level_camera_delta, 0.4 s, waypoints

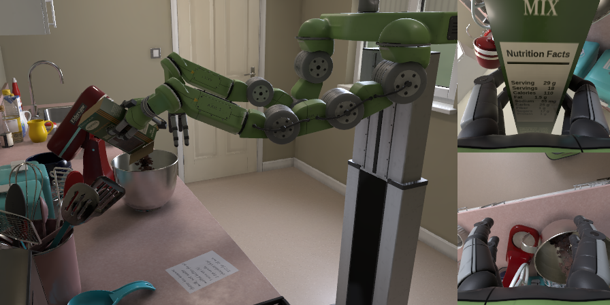R -184 406 1409, 1 100 8, 25 8 -96, 126, tips 18 -74 147, 18 74 147, -18 74 147, -18 -74 147. L -343 311 1202, -76 45 48, -14 61 -78, 40, tips 19 29 147, 18 -27 146, -18 -26 146, -18 30 147. Camera 619, 0 32 95, 100 0 0

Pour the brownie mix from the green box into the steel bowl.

R500500499500501500500i500500500m500500500 L512491525484512512486t500487497i500517495m500516495r500484496
